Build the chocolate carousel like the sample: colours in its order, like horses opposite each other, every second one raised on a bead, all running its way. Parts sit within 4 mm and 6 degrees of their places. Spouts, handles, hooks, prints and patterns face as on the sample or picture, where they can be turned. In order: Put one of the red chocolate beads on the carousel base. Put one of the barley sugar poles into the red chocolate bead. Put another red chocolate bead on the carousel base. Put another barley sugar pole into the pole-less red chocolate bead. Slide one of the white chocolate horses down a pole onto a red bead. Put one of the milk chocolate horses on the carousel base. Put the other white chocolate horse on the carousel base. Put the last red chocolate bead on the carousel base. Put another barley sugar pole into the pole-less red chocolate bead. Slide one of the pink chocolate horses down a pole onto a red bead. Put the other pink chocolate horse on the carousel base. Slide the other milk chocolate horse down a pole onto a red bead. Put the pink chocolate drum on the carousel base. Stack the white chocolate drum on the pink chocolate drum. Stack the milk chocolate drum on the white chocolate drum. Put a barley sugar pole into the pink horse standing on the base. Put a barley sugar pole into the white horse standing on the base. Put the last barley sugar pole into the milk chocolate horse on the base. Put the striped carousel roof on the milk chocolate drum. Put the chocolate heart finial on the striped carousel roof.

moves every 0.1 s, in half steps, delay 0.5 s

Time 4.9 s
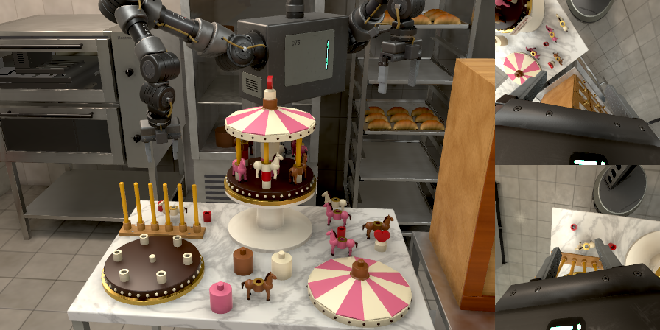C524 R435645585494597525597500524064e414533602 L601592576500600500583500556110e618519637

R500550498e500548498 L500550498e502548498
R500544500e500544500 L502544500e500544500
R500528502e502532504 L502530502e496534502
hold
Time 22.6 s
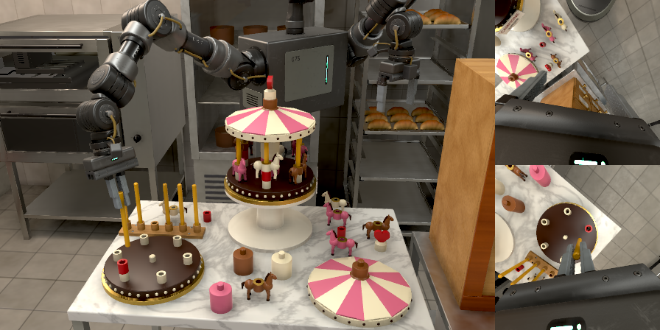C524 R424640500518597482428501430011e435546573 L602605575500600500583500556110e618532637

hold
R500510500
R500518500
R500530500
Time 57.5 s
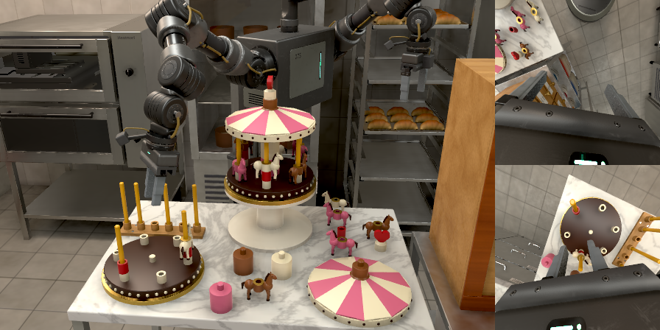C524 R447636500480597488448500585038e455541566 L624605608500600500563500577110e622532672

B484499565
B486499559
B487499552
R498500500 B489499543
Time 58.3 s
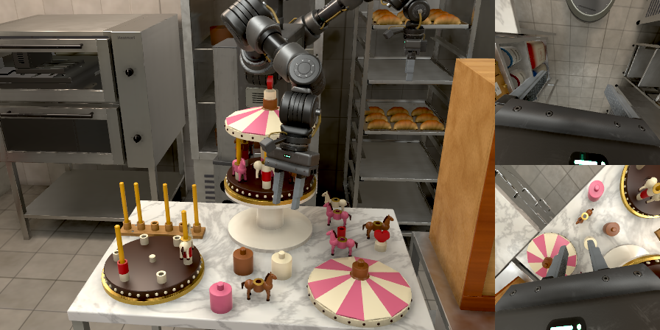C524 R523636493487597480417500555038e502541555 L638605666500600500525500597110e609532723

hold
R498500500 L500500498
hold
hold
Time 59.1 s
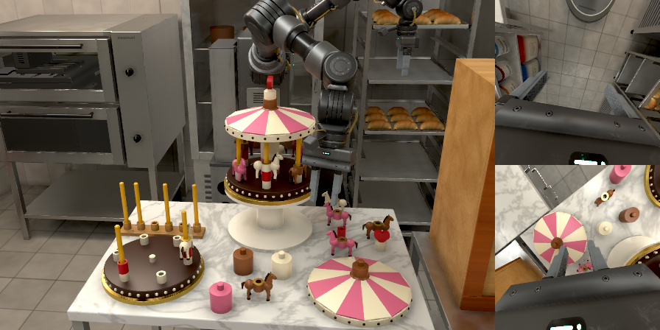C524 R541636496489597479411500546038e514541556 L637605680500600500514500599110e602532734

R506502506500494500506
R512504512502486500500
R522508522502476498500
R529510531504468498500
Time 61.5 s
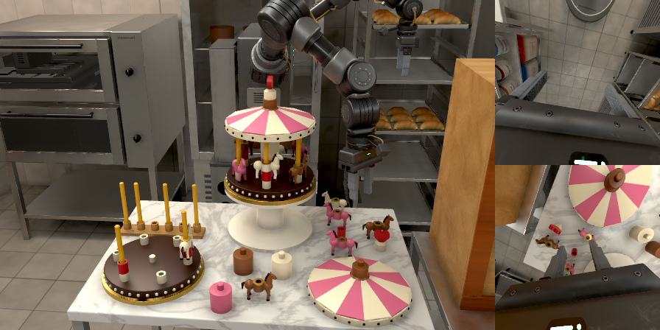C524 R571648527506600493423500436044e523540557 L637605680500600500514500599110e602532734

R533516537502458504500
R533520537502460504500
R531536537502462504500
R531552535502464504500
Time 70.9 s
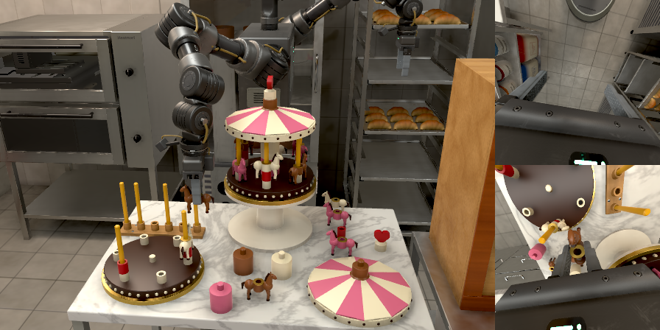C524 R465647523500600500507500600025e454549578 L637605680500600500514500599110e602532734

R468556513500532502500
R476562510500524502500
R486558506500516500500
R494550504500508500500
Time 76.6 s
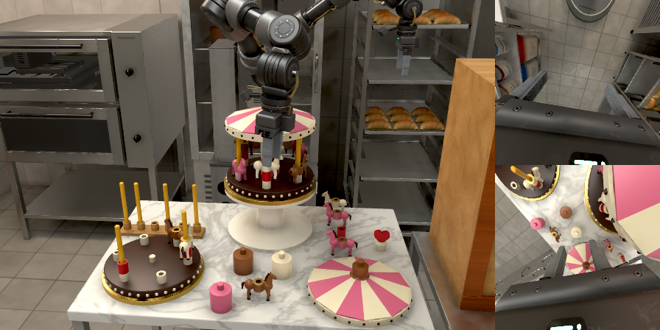C524 R515617514494600503544500590044e489534566 L637605680500600500514500599110e602532734

R581516579502490502500
R570522589502490502500
R556528595500492502500
R546534599500492502500
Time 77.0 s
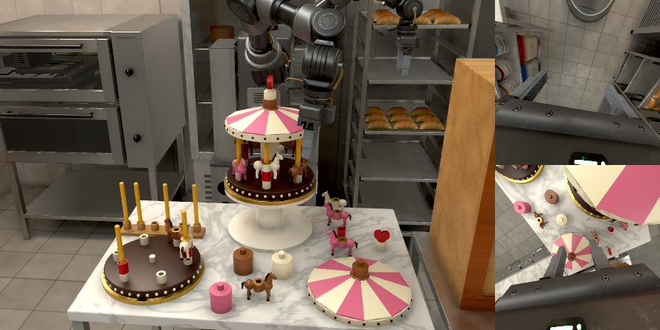C524 R538615520491600503537500593044e504529566 L637605680500600500514500599110e602532734

R536542603502490502500e516508492
R528544603502490502500
R520548604502492502500
R518552602502492502500
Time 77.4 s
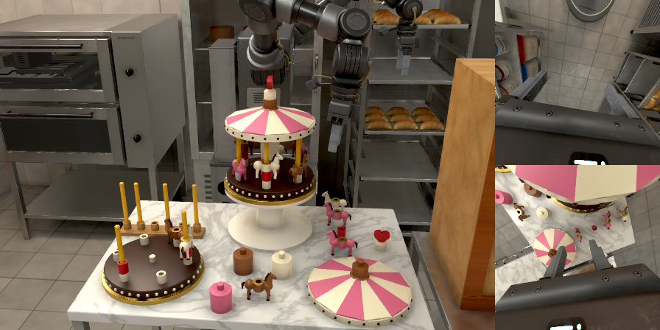C524 R554618536488599504531500595044e510529565 L637605680500600500514500599110e602532734

R516562598502492502500
R514572588502494502500
R513586572502494500500
R509598554502496500500
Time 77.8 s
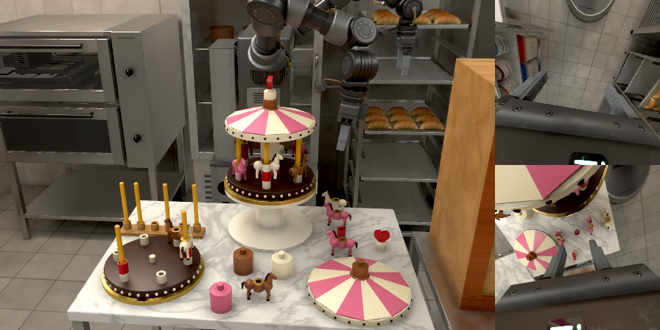C524 R562626557486599503524501597044e515531564 L637605680500600500514500599110e602532734

R503606532
R502606514
R500592504
R498574502
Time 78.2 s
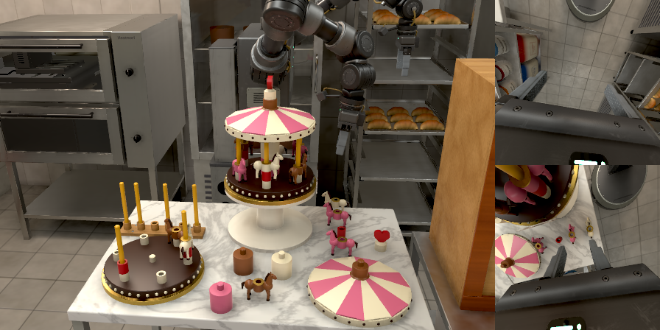C524 R565638576483599502519501598044e526535561 L637605680500600500514500599110e602532734

R500550500
R500530502
R500514502
hold
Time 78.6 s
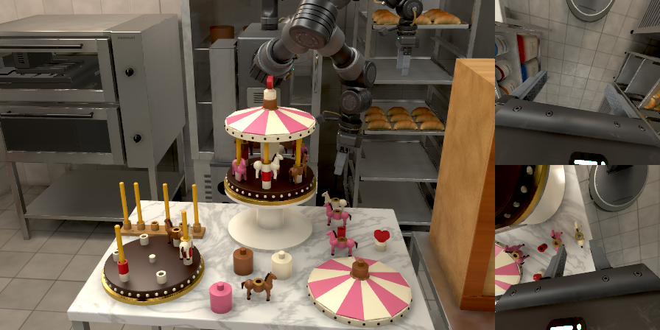C524 R566659584483598502517501598044e542546557 L637605680500600500514500599110e602532734

hold
hold
R500512500
R500530500502500500500
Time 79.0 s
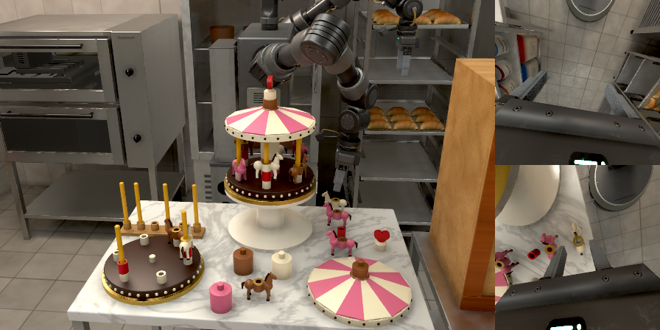C524 R566670584483599503517500598044e548555556 L637605680500600500514500599110e602532734

R500550500
R498560500
R498552500
R498534500
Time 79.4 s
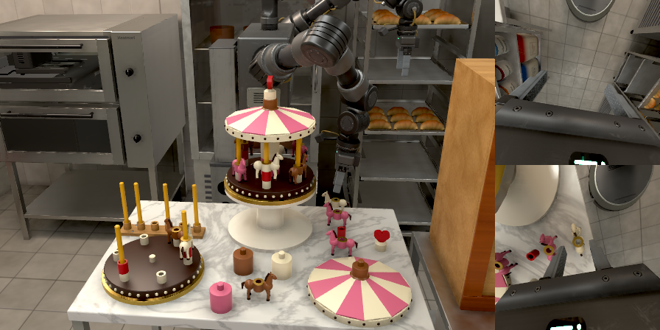C524 R566671584483599503517500598044e548555555 L637605680500600500514500599110e602532734

R500514500
R500504502
hold
R500500500500500500479
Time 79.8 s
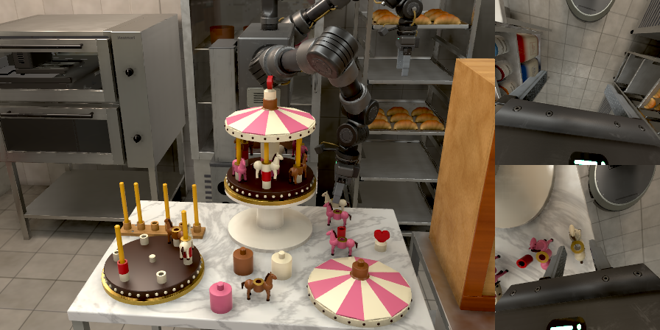C524 R565682584483598504518500598044e552562555 L637605680500600500514500599110e602532734

hold
hold
hold
hold
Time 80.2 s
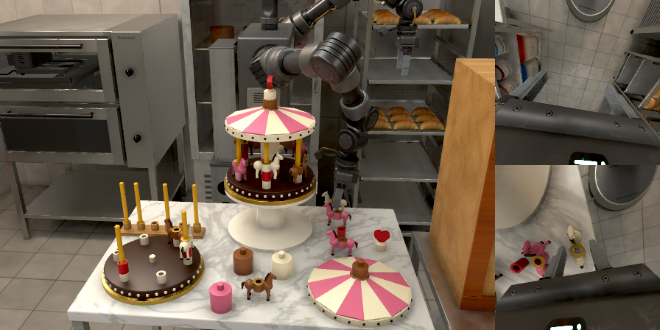C524 R566685584483599503518499598044e554565554 L637605680500600500514500599110e602532734

hold
R500486500498500500500
R500472500
R500454502
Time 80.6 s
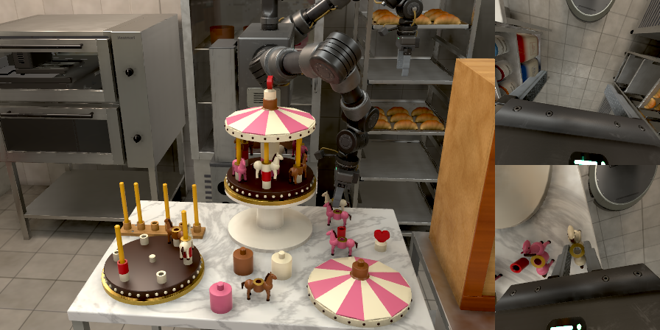C524 R566685584483599504518499598025e554566554 L637605680500600500514500599110e602532734

R498438502
R498416502
R500398500500500502500
R500388496500498502500
R500384488
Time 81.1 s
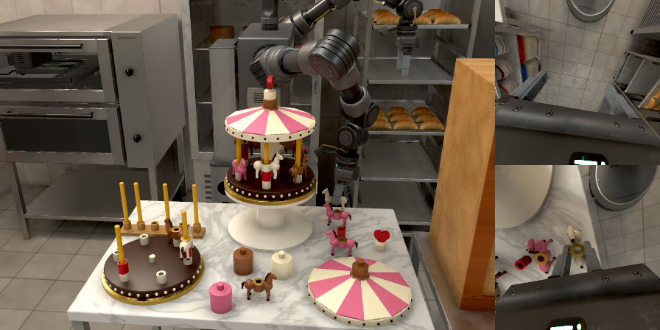C524 R566681584483599503517500598025e553564555 L637605680500600500514500599110e602532734

R500388474500494500500
R501392458500490502500
R503400438500486502500
R505410422500484502500
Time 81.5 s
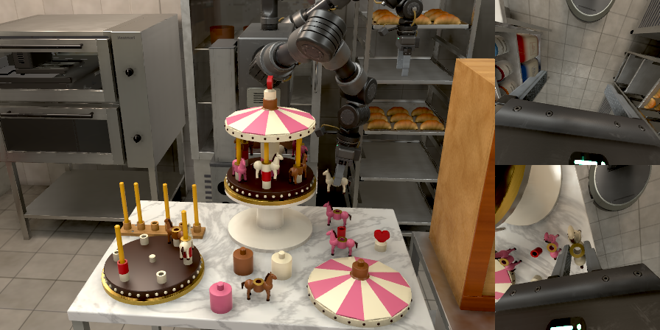C524 R566663584483599503517500598025e545552556 L637605680500600500514500599110e602532734

R504424410500480500500e468460527
R500432402498478500500
R494438398498476500500
R486444396498476502500
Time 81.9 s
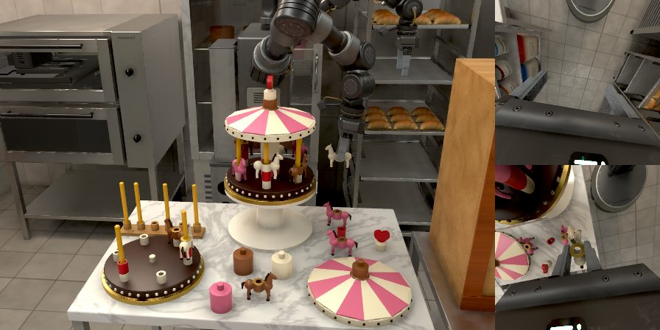C524 R566641578483599502512500599025e530538560 L637605680500600500514500599110e602532734

R472454395498474502500
R460462395498474500500
R446472399498474500500
R436480403498472500500
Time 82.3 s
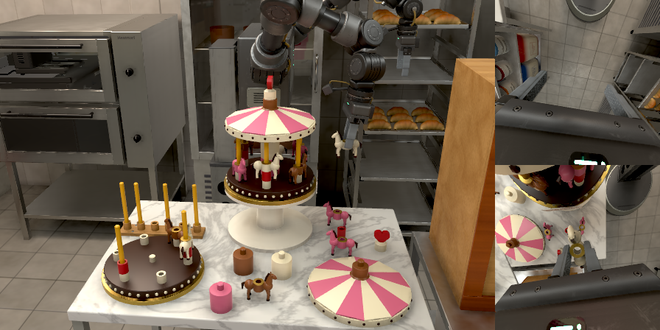C524 R567626559483599500499500600025e522530565 L637605680500600500514500599110e602532734

R424488409498472500500
R415496414498472502500
R405502426498472502500e462502501
R399506438498472502500
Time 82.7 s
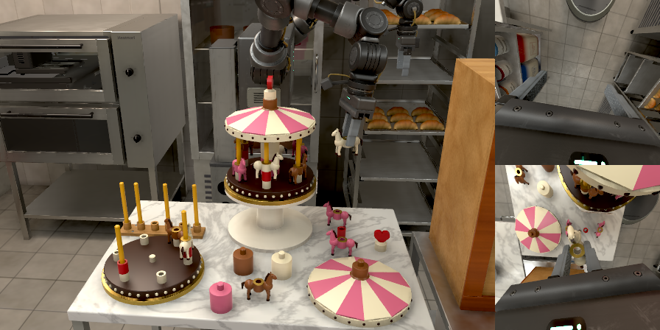C524 R561617538484599497481500598025e520526567 L637605680500600500514500599110e602532734

R395508452498472500500
R397510464498472500500
R406510474498476500500
R424508485498482502500
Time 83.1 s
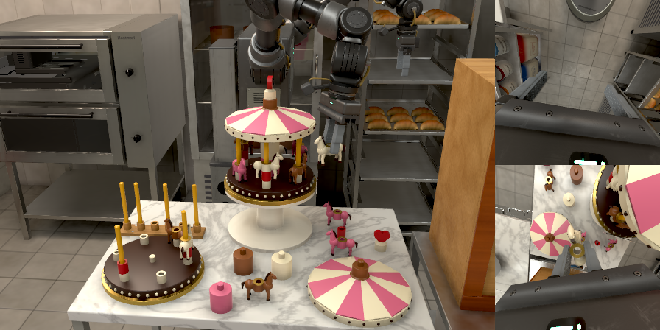C524 R546615520484599494462500593025e514527567 L637605680500600500514500599110e602532734

R450506491498488502500
R470504497500492502500
R486502500
R496500500
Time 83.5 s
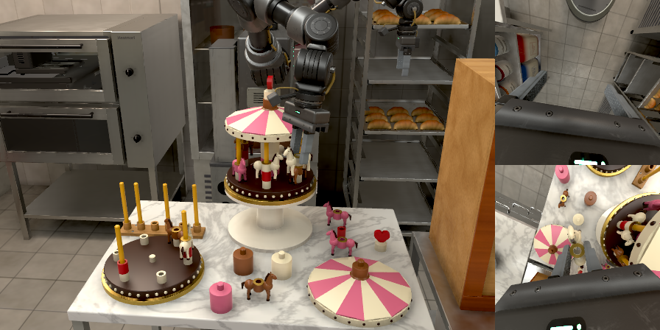C524 R525617510486599491445500584025e503528567 L637605680500600500514500599110e602532734

hold
hold
hold
R486502500500496500500
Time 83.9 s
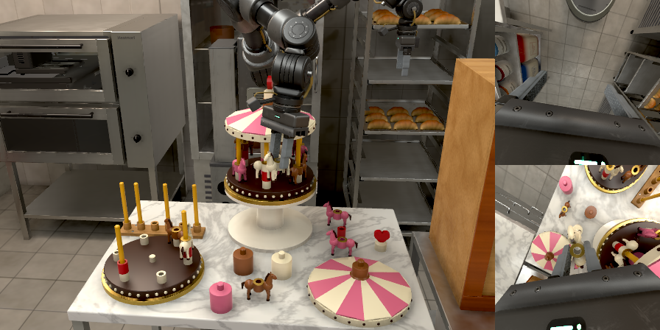C524 R516618508487599489439500579025e495528569 L637605680500600500514500599110e602532734

R466504499500492500500
R436508499500486500500
R410512500500480500500
R392516504500476500500
R388518506500474500500
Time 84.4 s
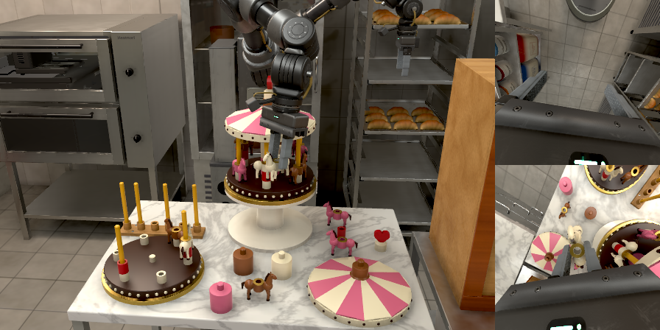C524 R515618508486598489438500579025e495528569 L637605680500600500514500599110e602532734

R390518510500476500500
R392518512500476500500
R390518512500476500500
R388518512500476500500
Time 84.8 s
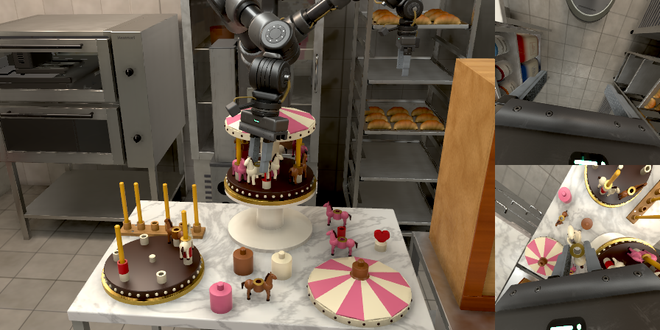C524 R501620508488599488430500571025e488529571 L637605680500600500514500599110e602532734

R388518512500476500500
R388518512500476502500
R390518510500476502500
R390518510500476502500
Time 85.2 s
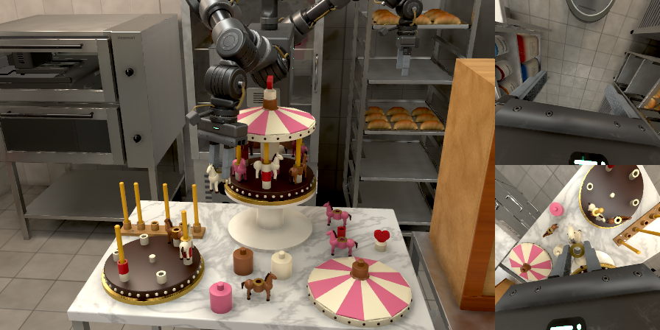C524 R479625509490599486418500558025e475530576 L637605680500600500514500599110e602532734

R392518512498474500500
R392520512498474500500
R392526512500476500500
R396534510500478502500
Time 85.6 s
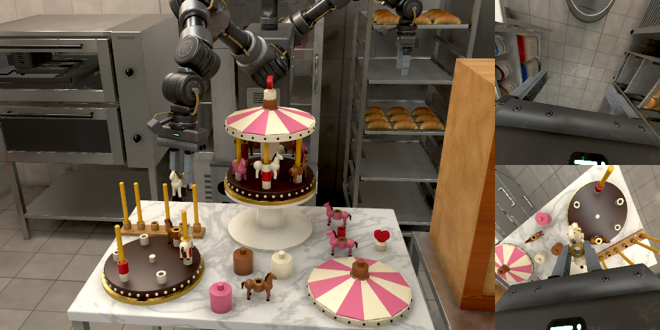C524 R456629510493599485410500543025e466534581 L637605680500600500514500599110e602532734

R408554508500480502500
R426574507500484500500
R450590505500488500500
R470596503
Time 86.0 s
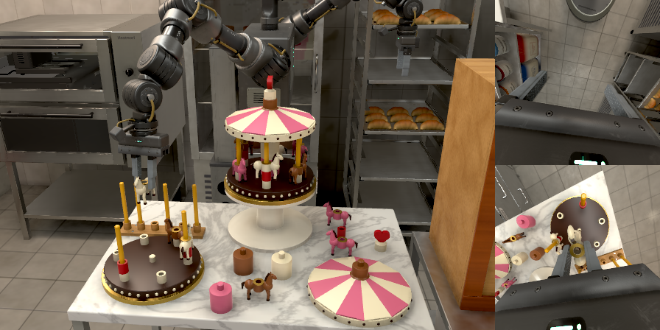C524 R434633512496599484404501526025e458539583 L637605680500600500514500599110e602532734

R488588502
R498574500498500502500
R500558500
R500546502
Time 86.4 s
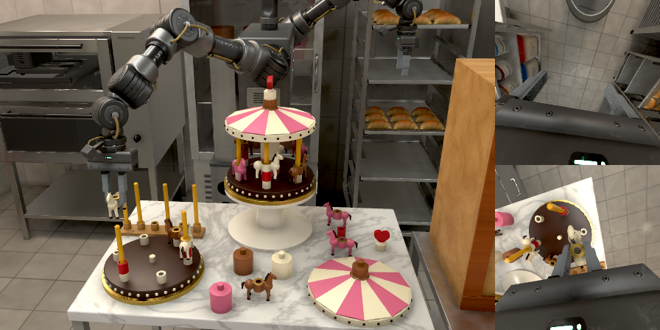C524 R416645513499599484401501513025e451551580 L637605680500600500514500599110e602532734

R500532502
R500520502
R500510500
hold
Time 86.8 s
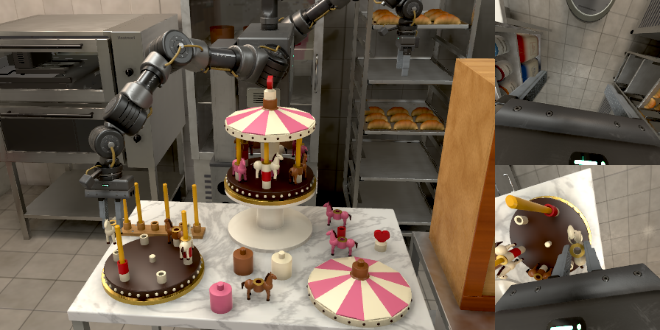C524 R413662514498599483401500511025e447564578 L637605680500600500514500599110e602532734

hold
hold
R500506502
R500516502502498500500
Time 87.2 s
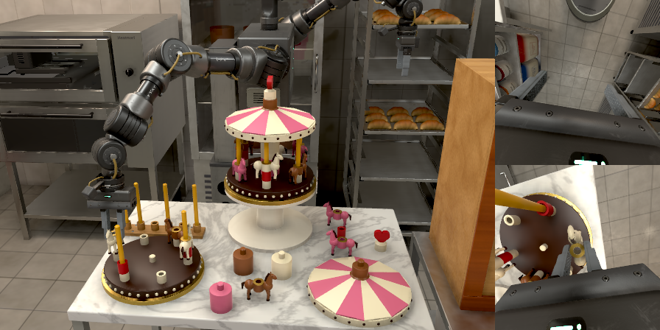C524 R413668514498599483401500511025e446570577 L637605680500600500514500599110e602532734

R500528500
R502532498
R502528500
R500518502
R498508502
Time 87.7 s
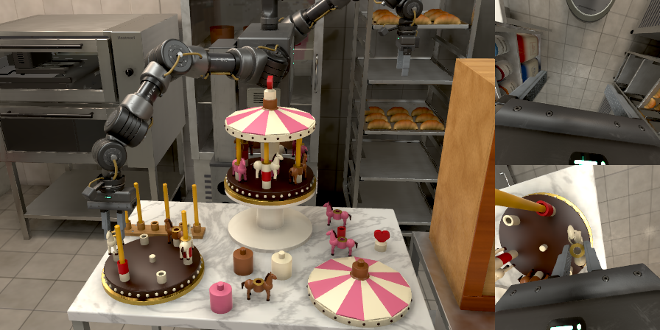C524 R413669514498598483401500512025e446570577 L637605680500600500514500599110e602532734

R500502502
hold
hold
hold
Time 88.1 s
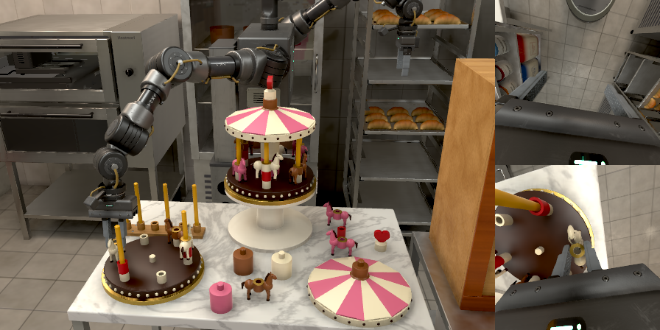C524 R414675513498599484401500511025e446575575 L637605680500600500514500599110e602532734

R500500500500500500513
hold
hold
hold
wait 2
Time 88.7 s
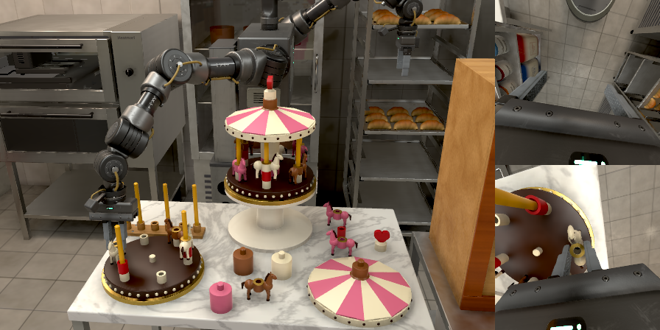C524 R413676514498599484401500511025e446576575 L637605680500600500514500599110e602532734

R500482500500500500504
R500460500
R504426502
R512402502498502498500
R532394499
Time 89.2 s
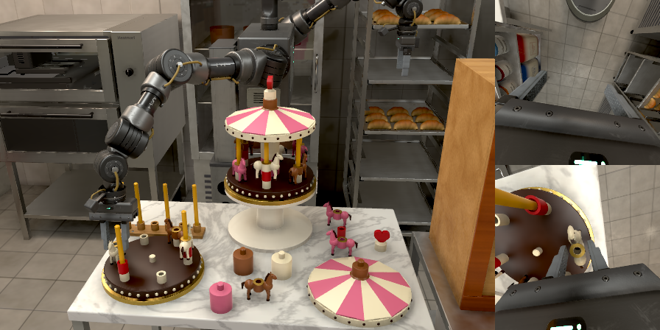C524 R413676514498599484401500511038e446576575 L637605680500600500514500599110e602532734

R554400495500504500500
R580416491500506500500
R596434488498506500500
R606452488498506500500
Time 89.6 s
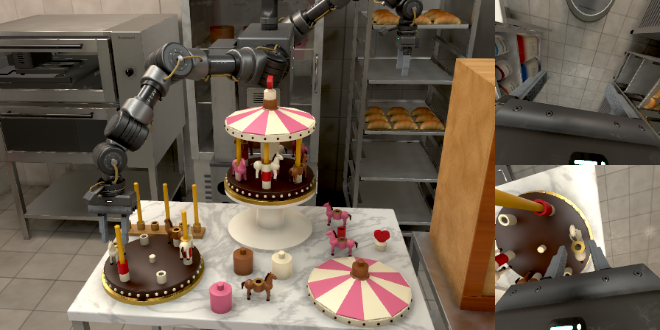C524 R414669513498599484401500511042e447570576 L637605680500600500514500599110e602532734

R610460488498508500500
R614464488498508498500
R614466488498508498500
R612466488500508500500
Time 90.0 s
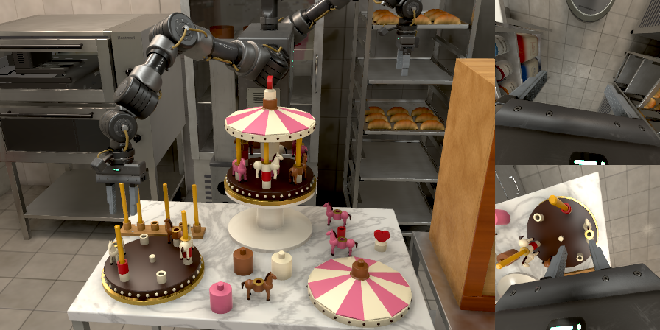C524 R424649513498598483401500514042e451552580 L637605681500600500514500599110e602532734

R614466488500508500500
R614466486498508500500
R614466488498508498500
R612466488498508500500
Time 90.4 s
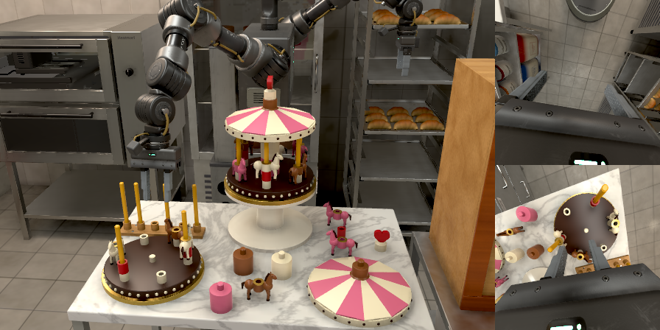C524 R446640511496598481402500519042e459540581 L637605680500600500514500599110e602532734

R612466490498506500500
R614466490498506500500
R614466492500508500500
R614468496500508500500
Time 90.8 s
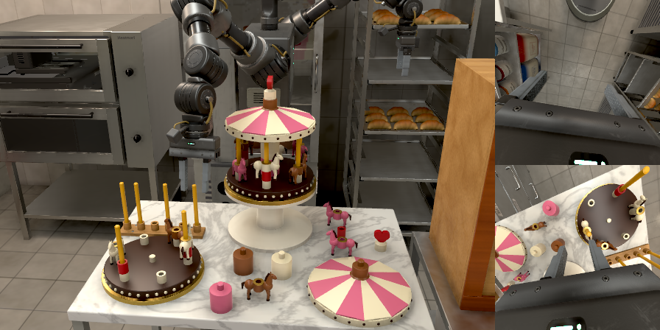C524 R469633509495598481403500524042e468533579 L637605680500600500514500599110e602532734

R616470500498508500500
R616472504498508500500
R614472510498508500500
R616474518498508500500
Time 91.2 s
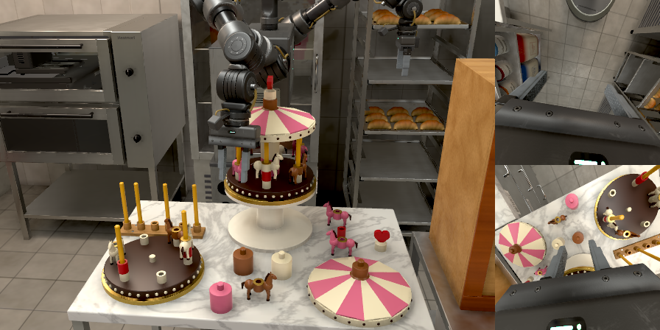C524 R493626507494598479404500529042e479529576 L637605680500600500514500599110e602532734

R616478526498508500500e558496487
R611486538498508500500e548502485
R605494550498508500500e540510483
R595510562500508500500e538514481
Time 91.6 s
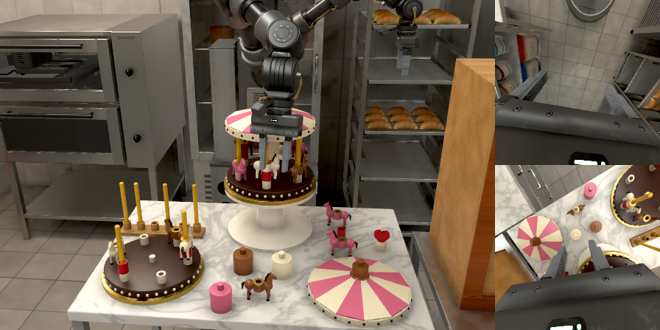C524 R516619507492597479406500535042e492525573 L637605680500600500514500599110e602532734

R587530570500508500500
R573552569498508500500
R559574569498506500500
R541590563500504500500
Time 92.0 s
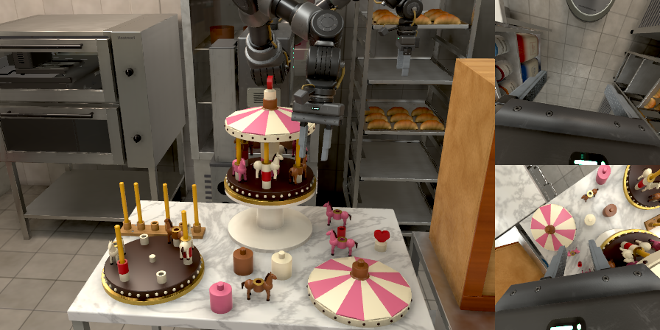C524 R539615513490597478409500541042e504524570 L637605680500600500514500599110e602532734

R525602556500504498500
R515608550500504498500
R509610546500504498500
R507612542
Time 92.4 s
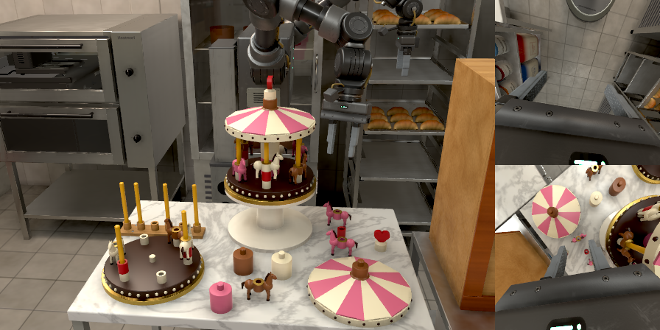C524 R557620527488597477411500546042e514527567 L637605680500600500514500599110e602532734

R505612538500502500500
R505612530
R504608524500502500500e554572477
R502594516e548562485
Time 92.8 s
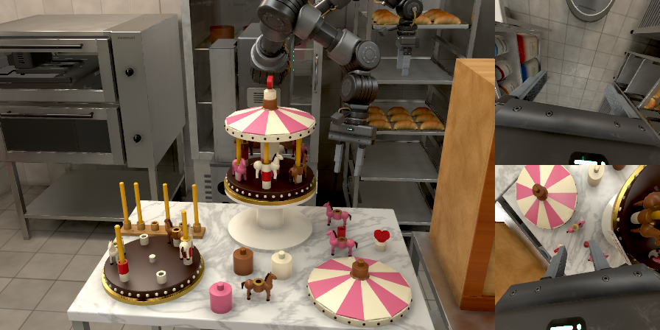C524 R563640538488597477413501549042e522536560 L637605680500600500514500599110e602532734

R500576510
R500552506
R500532504
R500514500
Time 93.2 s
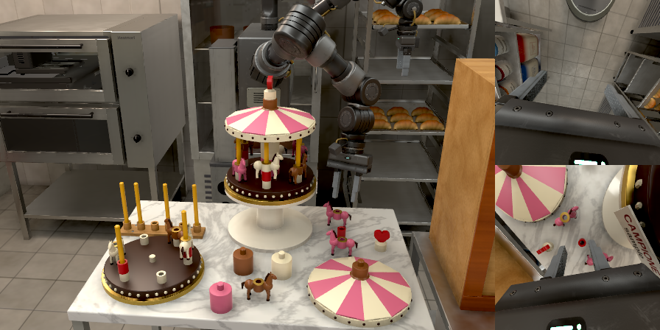C524 R564663546487596477414500550042e533551553 L637605680500600500514500599110e602532734

hold
hold
hold
R500508502
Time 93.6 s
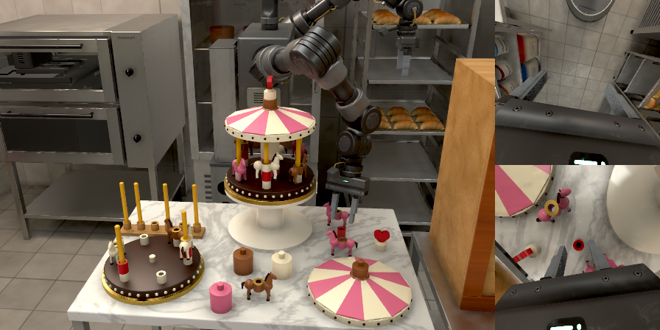C524 R564680548487596477414500551042e541562551 L637605680500600500514500599110e602532734

R500520502502500500500
R500534500
R500540500
R500534500
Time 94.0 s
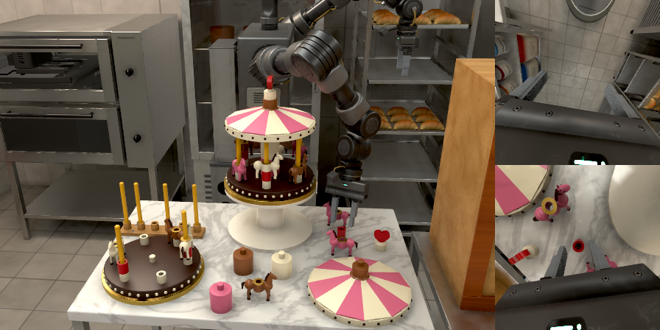C524 R564682548487596477414501551042e542563550 L637605680500600500514500599110e602532734

R500522500
R500510500
hold
hold
